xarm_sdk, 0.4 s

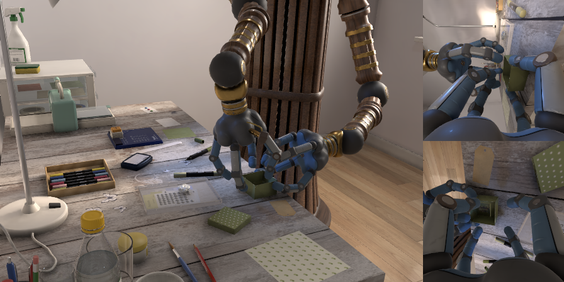R 785 129 60, -18 16 -97, 6 -98 -17, 85, tips 0 -52 179, 52 0 179, 0 52 179, -53 0 179. L 736 171 74, 76 -65 -7, -49 -51 -71, 47, tips 0 58 179, 8 3 178, -3 -8 178, -60 -1 179. Camera 1735 407 519, -87 -35 -35, -38 93 1
right.set_servo_cartesian([784.6, 128.8, 60.2, -170.0, 9.6, 5.3])
right.set_gripper_position(368)
right.move_thumb(0.0, -52.1, 178.9)
right.move_index(52.2, -0.1, 179.1)
right.move_middle(-0.2, 52.1, 178.7)
right.move_ring(-53.0, 0.0, 178.9)
left.set_servo_cartesian([735.6, 170.7, 74.3, -95.5, -44.7, -126.5])
left.set_gripper_position(203)
left.move_thumb(0.0, 58.2, 178.7)
left.move_index(8.0, 3.0, 177.7)
left.move_middle(-3.0, -8.1, 177.7)
left.move_ring(-60.2, -1.3, 179.1)

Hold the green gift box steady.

right.set_servo_cartesian([786.3, 125.9, 89.9, -170.0, 9.6, 5.3])
right.move_thumb(0.0, -51.9, 178.9)
right.move_index(52.4, 0.0, 179.1)
right.move_middle(0.0, 51.6, 178.8)
left.set_servo_cartesian([735.5, 170.9, 74.3, -95.5, -44.7, -126.5])
left.set_gripper_position(205)
left.move_thumb(0.0, 59.3, 178.8)
left.move_index(9.1, 3.0, 177.9)
left.move_middle(-3.0, -9.1, 177.9)
left.move_ring(-61.2, -1.3, 179.1)
